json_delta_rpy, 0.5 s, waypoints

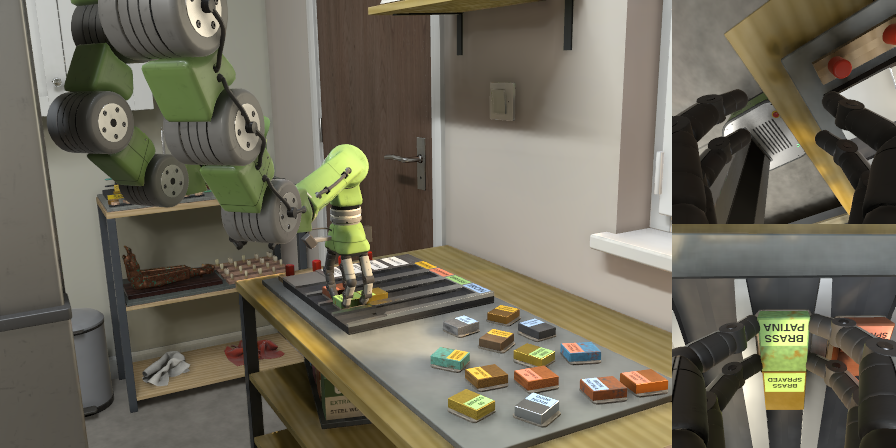R 456 128 48, -1 0 -100, -2 100 0, 34, tips 19 -25 146, 18 26 147, -18 25 146, -18 -26 146. L 363 403 113, 0 0 -100, 84 -54 0, 58, tips 18 38 147, 18 -37 147, -18 -37 147, -18 36 147. Base. Camera -93 -1053 498, 40 89 -23, 91 -42 -4

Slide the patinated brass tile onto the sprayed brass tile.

{"right": {"position": {"x": 5.8, "y": 0.2, "z": -0.5}, "rotation": {"roll": 0.1, "pitch": -0.1, "yaw": 0.0}, "grip": 0.16, "thumb": {"thumb_x": 0.0, "thumb_y": 4.0, "thumb_z": -1.5}, "index": {"index_x": 0.0, "index_y": -7.0, "index_z": -2.0}, "middle": {"middle_x": 0.0, "middle_y": -6.5, "middle_z": -2.0}, "ring": {"ring_x": 0.0, "ring_y": 7.0, "ring_z": -2.0}}, "left": {"position": {"x": -0.3, "y": -0.2, "z": 0.2}, "thumb": {"thumb_x": 0.0, "thumb_y": -0.2, "thumb_z": 0.0}, "index": {"index_x": 0.0, "index_y": 0.2, "index_z": 0.3}, "middle": {"middle_x": 0.0, "middle_y": 0.2, "middle_z": 0.3}, "ring": {"ring_x": 0.0, "ring_y": 0.2, "ring_z": 0.2}}}
